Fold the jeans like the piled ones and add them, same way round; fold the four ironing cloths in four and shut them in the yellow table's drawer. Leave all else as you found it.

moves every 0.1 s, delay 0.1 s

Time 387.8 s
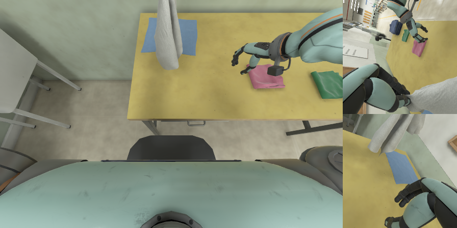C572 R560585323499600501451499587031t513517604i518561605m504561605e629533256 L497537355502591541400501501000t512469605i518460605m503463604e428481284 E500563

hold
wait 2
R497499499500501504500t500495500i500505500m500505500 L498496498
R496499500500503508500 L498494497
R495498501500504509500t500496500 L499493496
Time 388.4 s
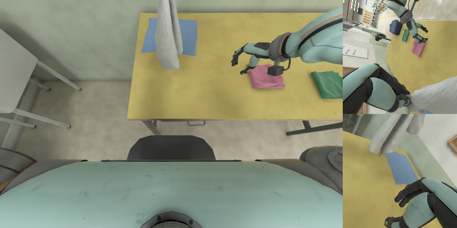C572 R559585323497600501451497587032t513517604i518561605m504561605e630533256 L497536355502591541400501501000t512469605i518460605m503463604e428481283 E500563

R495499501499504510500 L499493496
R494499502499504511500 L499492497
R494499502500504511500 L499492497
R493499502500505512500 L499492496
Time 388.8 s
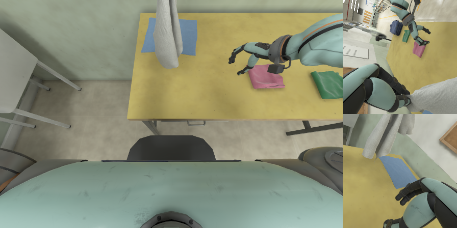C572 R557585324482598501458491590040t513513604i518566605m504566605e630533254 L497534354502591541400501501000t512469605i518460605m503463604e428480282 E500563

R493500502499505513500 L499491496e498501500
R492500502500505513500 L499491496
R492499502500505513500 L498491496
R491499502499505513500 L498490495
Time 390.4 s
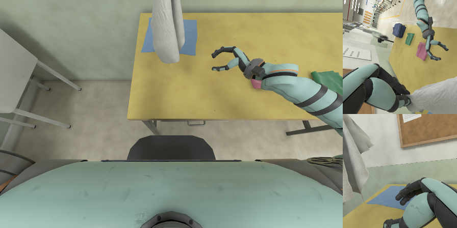C572 R539586331415550516506479598040t513513604i518566605m504566605e627572249 L497519348502591541400501501000t512469605i518460605m503463604e425477278 E500563

R486501503500505515500 L499490495
R486501503499505515500 L499490495
R486501503499506514500 L499490495
R486501503500506513500 L499490495
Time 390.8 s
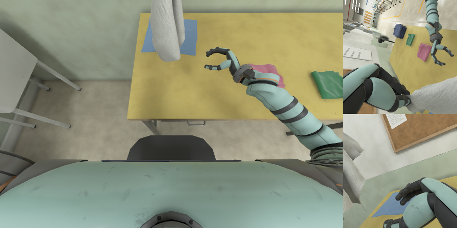C572 R533587333407530523518483597040t513513604i518566605m504566605e617591246 L497515347502591541400501501000t512469605i518460605m503463604e425476276 E500563

R485501503500505513500 L499491495
R485501503500505513500 L499491495
R485501503500505512500 L499491495e498501502
R486501502500504512500 L499491495e497502503
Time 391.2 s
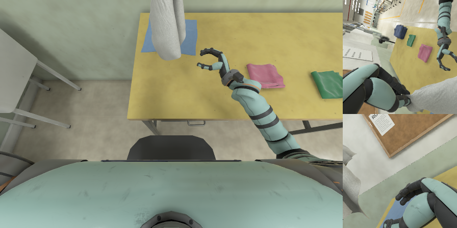C572 R527587335405511531530488595040t513513604i518566605m504566605e601607242 L497512345502591541400501501000t512469605i518460605m503463604e425475275 E500563

R487501503499504512500 L498492496e499501502
R487500503499505511500 L499493496e500501501
R487500502500504510500 L500492496
R488500502500504510500 L499492496
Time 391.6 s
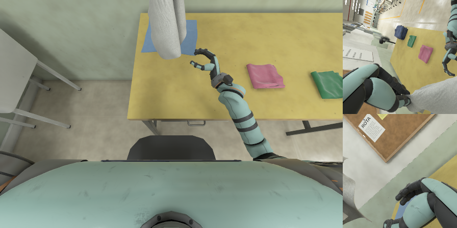C572 R521588337407494537537495593040t513513604i518566605m504566605e586616238 L497509344502591541400501501000t512469605i518460605m503463604e424476275 E500563

R490500502500504509500 L500493496
R494500501 L500495496
R498499499
L500499499
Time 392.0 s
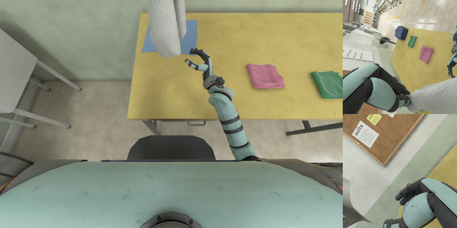C572 R517588338411483542542500591040t513513604i518566605m504566605e574619236 L497506343502591541400501501000t512469605i518460605m503463604e424475274 E500563

hold
hold
hold
hold
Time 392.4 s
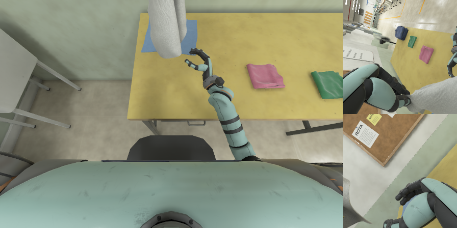C572 R517588338411483542542500591040t513513604i518566605m504566605e574619235 L497506343502591541400501501000t512469605i518460605m503463604e424475274 E500563

R500499499
hold
hold
hold
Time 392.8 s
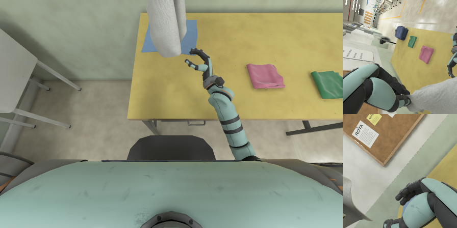C572 R517588338411483542542500591040t513513604i518566605m504566605e574619235 L497506343502591541400501501000t512469605i518460605m503463604e424475274 E500563

hold
hold
hold
hold
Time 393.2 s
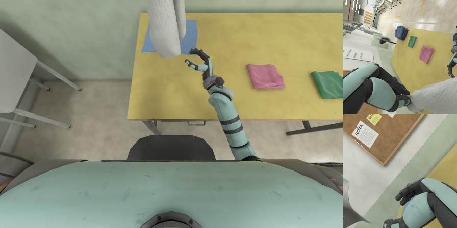C572 R517588338411483542542500591040t513513604i518566605m504566605e574619235 L497506343502591541400501501000t512469605i518460605m503463604e424475274 E500563

hold
R495496496502503504500t500504500i500496500m500496500
R489493494503506507500t500506500i500497500m500499500
R484491494504507507500t501517497i500490499m500495499
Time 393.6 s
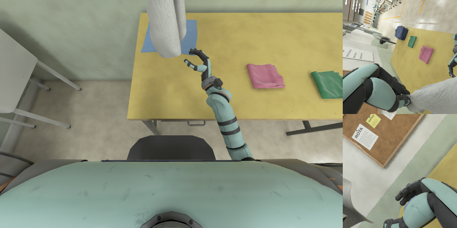C572 R515587337413479544545500589037t513515604i518564605m504564605e571620234 L497507343502591541400501501000t512469605i518460605m503463604e424475274 E500563

R482490494504507507500t500502500i500499500m500499500
R481489497503505505500t501511497i500492498m500494499
R482490501t499493501i500503500m500500501e476498502
R483491505e485498509
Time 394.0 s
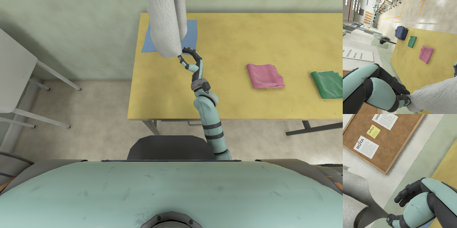C572 R508583337419470550552500585022t513525603i518558604m504560605e553620229 L497506343502591541400501501000t512469605i518460605m503463604e425475274 E500563

R484492507e488498512
R487494509t500496501i500502501e490498513
R490495509e493499513
R494496505e497500508
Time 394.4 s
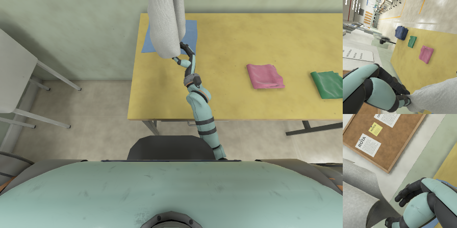C572 R501581340419470550552500585032t512517604i518562605m504562606e547620233 L497507343502591541400501501000t512469605i518460605m503463604e424475274 E500563

Re499500503
hold
hold
hold
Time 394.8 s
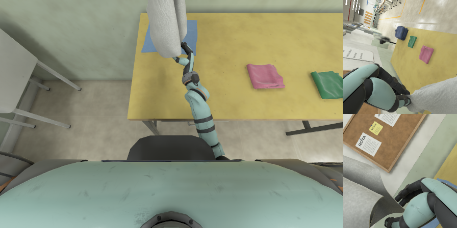C572 R500580341419470550552500585032t513517605i518562605m504562606e546620235 L497507343502591541400501501000t512469605i518460605m503463604e424475274 E500563

hold
hold
hold
hold
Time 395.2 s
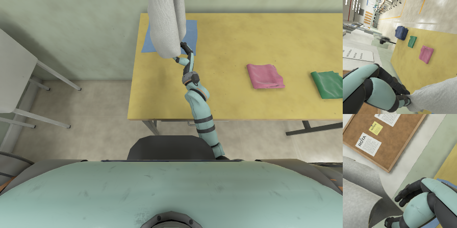C572 R500580341419470550552500585032t513517605i518562605m504562606e546620235 L497507343502591541400501501000t512469605i518460605m503463604e424475274 E500563

hold
hold
hold
Rt500502500i500498500m500498500
Rt500506500i500494500m500494500
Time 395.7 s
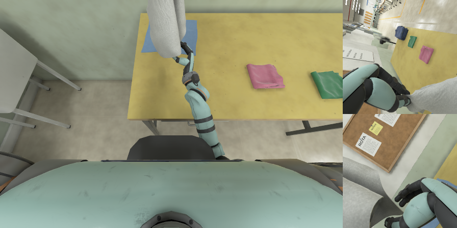C572 R500580341419470550552500585032t513517605i518562605m504562606e546620235 L497507343502591541400501501000t512469605i518460605m503463604e424475274 E500563

hold
Rt500506500i500494500m500494500
Rt500505500i500494500m500494500
Rt500504500i500494500m500494500
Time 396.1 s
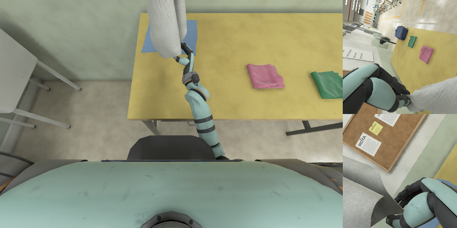C572 R500580341419470550552500585021t513522605i518556606m504556606e546620235 L497507343502591541400501501000t512469605i518460605m503463604e424475274 E500563

Rt500505500i500494500m500494500
Rt500505500i500494500m500494500
Rt500505500i500494500m500494500
Rt500505500i500494500m500494500
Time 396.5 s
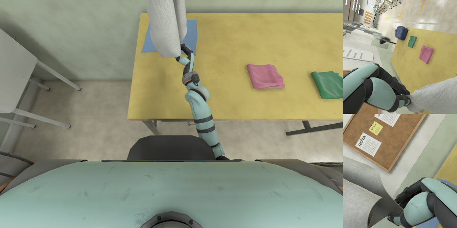C572 R500580341419470550552500585009t513528605i518549606m504549606e546620235 L497507343502591541400501501000t512469605i518461605m503463604e424475274 E500563

Rt500505500i500494500m500494500
Rt500506500i500493499m500494500
Rt500506500i500493498m500494499
Rt500508499i499495498m500496498
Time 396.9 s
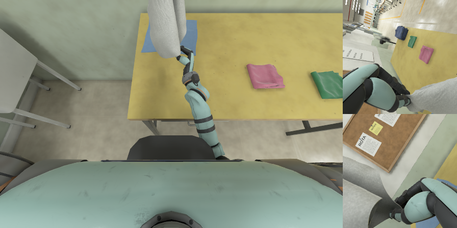C572 R500580341419470550552500585000t513531605i518544606m504543607e546620235 L497507343502591541400501501000t512469605i518460605m503463604e424475274 E500563

Rt502519493i498487495m500492496
Rt504532484i496479489m501488493
Rt506539477i495475485m502485491
Rt507538478i495477486
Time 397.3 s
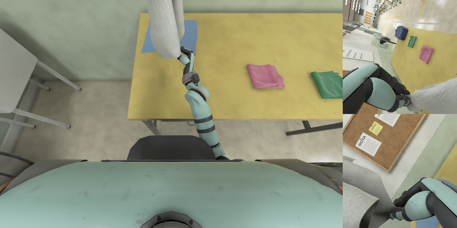C572 R500580341419470550552500585000t511532606i519540605m503541606e546620235 L497507343502591541400501501000t512469605i518460605m503463604e424475274 E500563

Rm502486492
hold
hold
hold
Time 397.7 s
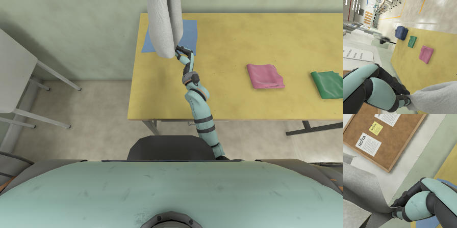C572 R500580341419470550552500585000t510535605i518538604m503541606e546620235 L497507343502591541400501501000t512469605i518460605m503463604e424475274 E500563

hold
hold
hold
hold
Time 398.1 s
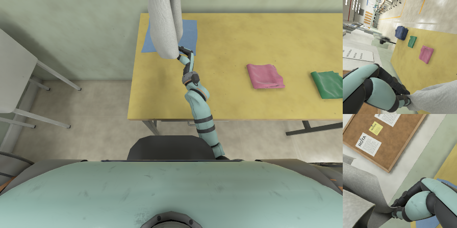C572 R500580341419470550552500585000t510535605i518538604m503541606e546620235 L497507343502591541400501501000t512469605i518460605m503463604e424475274 E500563

hold
hold
hold
hold
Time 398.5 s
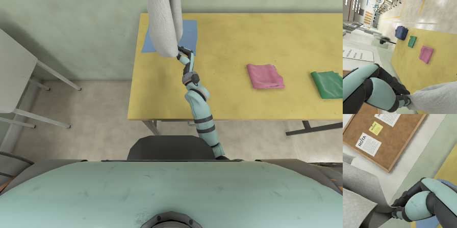C572 R500580341419470550552500585000t510535605i518538604m503541606e546620235 L497507343502591541400501501000t512469604i518460605m503463604e424475274 E500563

hold
hold
hold
hold
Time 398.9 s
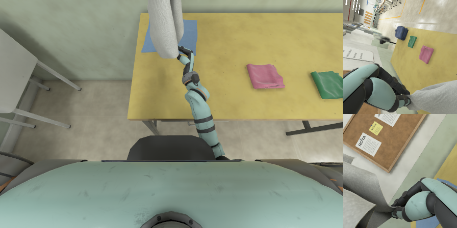C572 R500580341419470550552500585000t510535605i518538604m503540606e546620235 L497507343502591541400501501000t512469604i518460605m503463604e424475274 E500563

R501498499 L499499499
R503496499499500496500e510501505 L494500499499500500500
R504494499498499492500e520502510 L489501499498499500500
R505493499498499491500e525502514 L487502499498498499500
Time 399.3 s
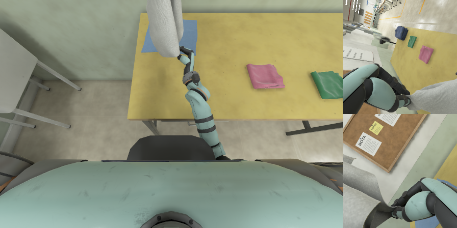C572 R501580341418472550552499585000t511535605i518538604m503540606e547620236 L496507343502591541400501501000t512469604i518460605m503463604e423475274 E500563

R506493499498499490500e528501517 L485503499497498499500
R506491499497498489500 L484504499497498499500
R506490499497498488500 L484505499497498499500
R506489499497498487500e529494523 L484506499497497500500e485508503
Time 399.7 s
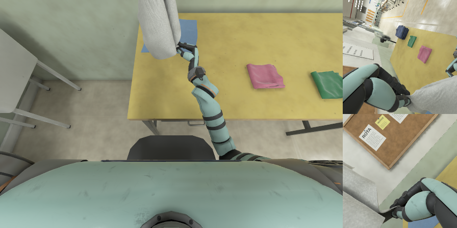C572 R503578341414487549550495586000t510535605i518539604m503540606e559620243 L489509343502593537400503498000t512469605i518460605m503463604e418476273 E500563

R506488499497498487500e532491528 L484506499497497500500
R506487499497498487500e529489528 L484507499497497499500
R506487499497498486500e523488528 L485508499497497499500
R505486500497498486500e518486528 L486508499497496499500
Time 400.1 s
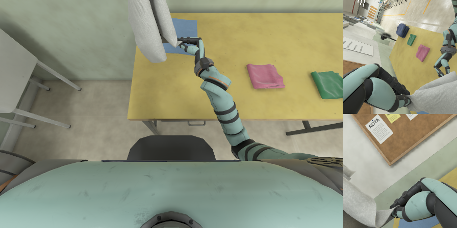C572 R506574341412507547546489588000t511536605i518539604m503541606e572617253 L482513343502594533400504494000t512469605i518460605m503463604e412479273 E500563

R505485500497498486500e515484529 L485509499497496499500
R506484499497498485500e514482530 L486509499497496499500
R506484499496498485500t507534480e511481531 L487510499496496499500
R505483500496498485500e508479532 L489511499496496499500
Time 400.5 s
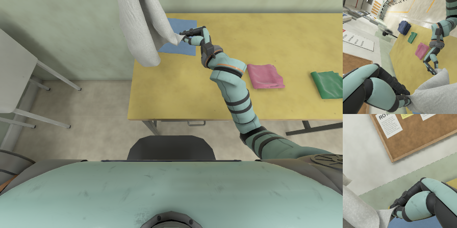C572 R508569341414528543540484590000t511536604i518539604m503541607e579610266 L475517343502596529401505488000t512469605i518460605m503463604e407481272 E500563

R505482500496498484500 L490512499497496499500e490508502
R505481500496498484500 L490513499497496499500e489510504
R505481500496498484500 L489514499496496499500e491509503
R505480501496498485500 L490514499496495499500
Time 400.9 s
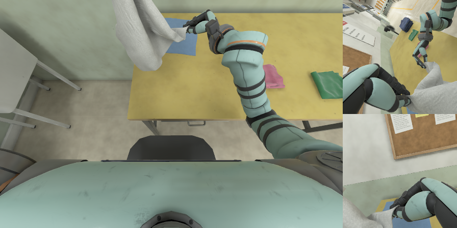C572 R510562342422550538533481592000t511536604i518539604m503541606e582600280 L470524343502597523402506481000t512469605i518460605m503463604e403484272 E500563

R505479501497498485500 L491516499496495500500
R505477500497498484500i496478486 L491517499496495500500
R505477500496498484500 L492517499496495499500
R504476500496498485500 L493518499497495499500
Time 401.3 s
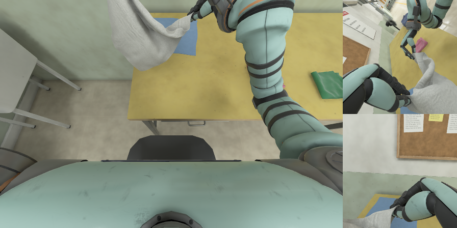C572 R513554342436569533525478594000t511536604i518539605m503541606e582586293 L466531343501598517404506474000t512469605i518460605m503463604e400486272 E500563

R503476500496498485500 L494520499497495500500
R502476500496498485500 L495520499497494500500
R501476500497498485500 L496520499497494499500
R500476499497498486500 L498520499497494499500
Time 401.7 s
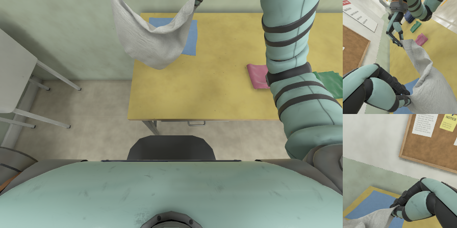C572 R515545343453584527517479596000t511536604i518539605m503541606e583567303 L463541343501599512406505465000t512469605i518460605m503463604e398489272 E500563

R500476499496498486500 L499522498497493499500
R500476499497498487500 L501523498498493498500
R499475499497498487500e501453502 L503524498498493498500
R498475499497498488500e501452499 L505525496498492498500
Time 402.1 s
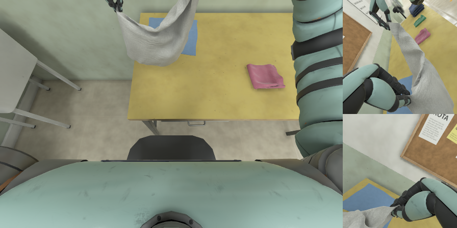C572 R515535343471593521510481598000t511537604i518539605m503541606e583546307 L463551343502600508410506456000t513469604i518460605m503463604e397490274 E500563

R499475498497498489500e498456497 L506526495499491498500
R500476498497498489500 L506526495499491498500
R500476499498498489500 L507525496499492498500
R499478499498498490500e491469495 L507524496499492498500
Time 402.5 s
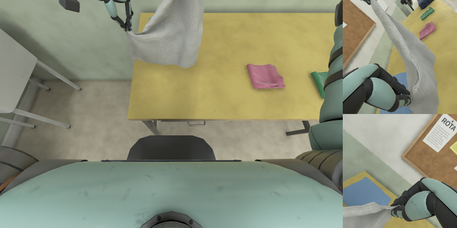C572 R515525343488598516504484599000t511537604i518539605m503541607e582525306 L465563341505600506417507444000t513469604i518460605m503463604e400490276 E500563

R499481499498499492500 L506522496499493498500
R500487498499499495500 L504513496500496499500
hold
hold
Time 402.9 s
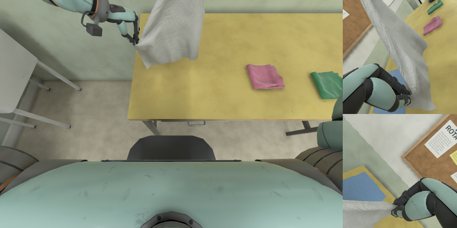C572 R515518343500599513500487599000t511537604i519540605m503542607e579514304 L467573340507600505423509437000t513469604i518460605m503463604e406488280 E500563

L500498499500500500500
hold
L500499499t504470485i497519489m501505496
Lt502487494i499503497m500492500
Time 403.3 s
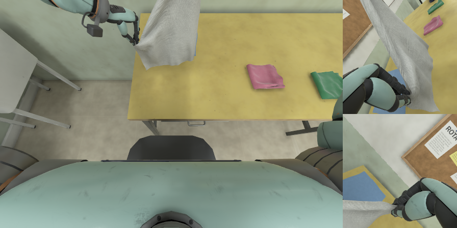C572 R515518343500599513500487599000t511537604i519540605m503541607e579514304 L467573340507600505423509436000t513469604i518460605m503463604e406488280 E500563

Lt500509500i500483502m500480503
Lt500517500i500478500m500476502
Lt500520501i499478500m501480501
Lt500513500
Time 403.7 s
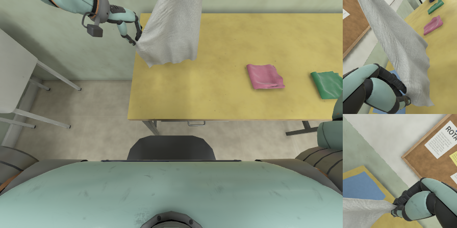C572 R515518343500599513500487599000t512537604i519540605m503541607e579514304 L467573340507600505423509436013t513473604i518448606m503447606e406488280 E500563

Lt500505500i500495500
Lm500499500
Lt500499500
Lt500499500
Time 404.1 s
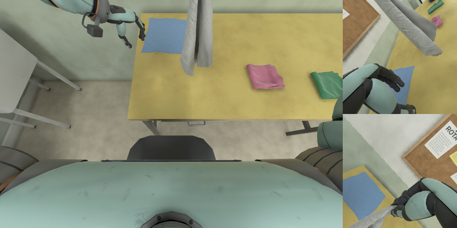C572 R515518343500599513500487599000t511537604i519540605m503541607e579514304 L467573340507600505423509436037t513486604i518436605m504436605e406488280 E500563

hold
hold
L498498499
L493496499
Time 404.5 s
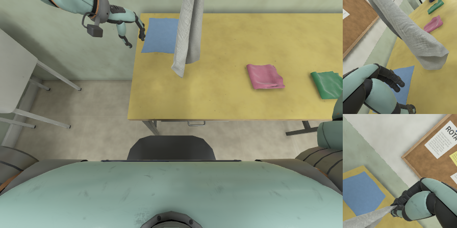C572 R515518343500599513500487599000t511537604i519540605m503540607e579514304 L467573340507600505423509436036t513485604i518436605m503436605e406488280 E500563

L486494497
L478492495
L473492494
L472494493
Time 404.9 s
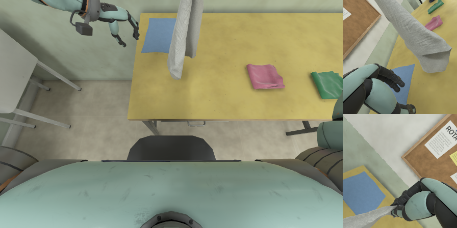C572 R515518343500599513500487599000t511537604i519540605m503540607e579514304 L461571339507600505423509436036t513485604i518436605m503436605e400490276 E500563

L479497494
L491498497
hold
hold
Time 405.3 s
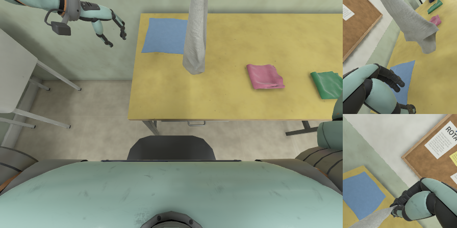C572 R515517343501599513500487599000t512538604i519540605m503540606e579514304 L453570338507600506423509436036t513485604i518436605m503436605e393493271 E500563

hold
hold
hold
L502498498
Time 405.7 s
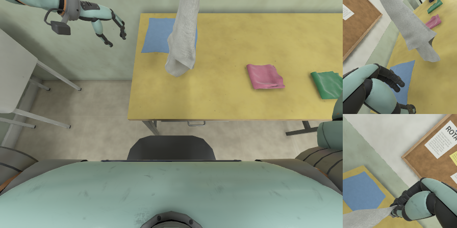C572 R515518343500599513500487599000t512537604i519540605m503540606e579514304 L452570338507600505423509436036t513485604i518436605m503436605e392492271 E500563

hold
hold
hold
hold
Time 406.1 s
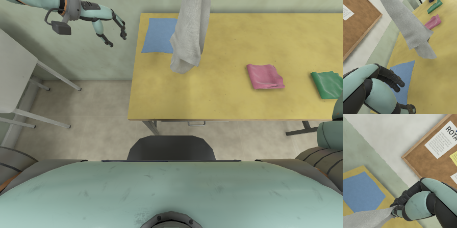C572 R515518343500599513500487599000t512538604i519540605m503540606e579514304 L453570338507600505423509436036t513485604i518436605m503436605e393492271 E500563

hold
hold
hold
hold
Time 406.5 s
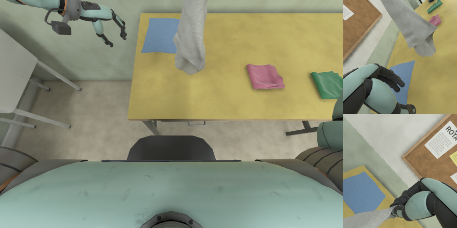C572 R515518343500599513500487599000t512538604i519540605m503540606e579514304 L453570338507600505423509436036t513485604i518436605m503436605e393492271 E500563

hold
hold
hold
hold
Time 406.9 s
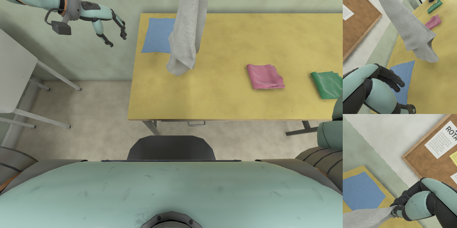C572 R515518343500599513500487599000t512538604i519540605m503540606e579514304 L453570338507600505423509436036t513485604i518436605m503436605e393492271 E500563

hold
hold
hold
hold
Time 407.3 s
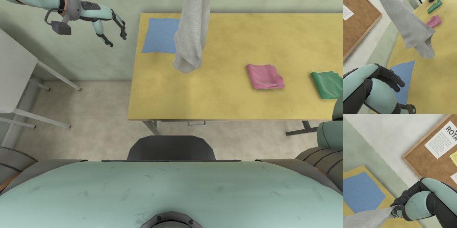C572 R515518343500599513500487599000t512538604i519540605m503539606e579514304 L453570338507600505423509436036t513485604i518436605m503436605e393492271 E500563

hold
hold
hold
hold
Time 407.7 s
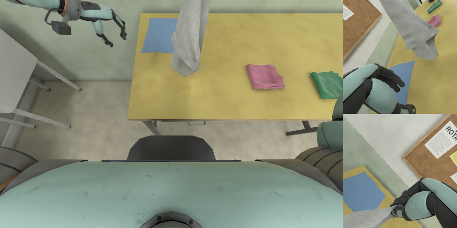C572 R515518343500599513500487599000t512538604i519540605m503539606e579514304 L453570338507600505423509436036t513485604i518436605m503436605e393492271 E500563

hold
hold
hold
hold
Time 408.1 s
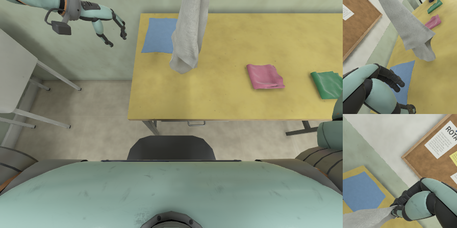C572 R515518343500599513500487599000t512538604i519540605m503539606e579514304 L453570338507600505423509436036t513485604i518436605m503436605e393492271 E500563

hold
hold
hold
hold
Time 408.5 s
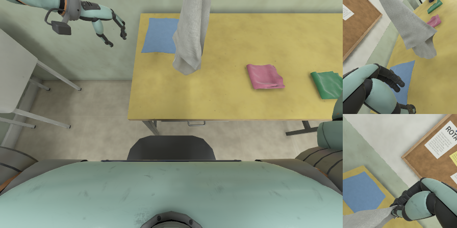C572 R515518343500599513500487599000t512538604i519540605m503539606e579514304 L453570338507600505423509436036t513485604i518436605m503436605e393492271 E500563

hold
hold
hold
hold
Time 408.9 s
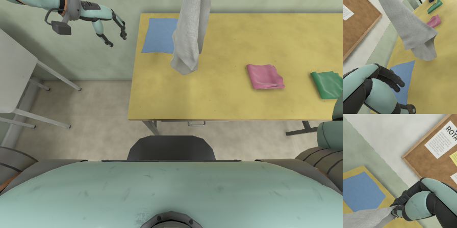C572 R515518343500599513500487599000t511538604i519540605m503539606e579514304 L453570338507600505423509436036t513485604i518436605m503436605e393492271 E500563

hold
hold
hold
hold
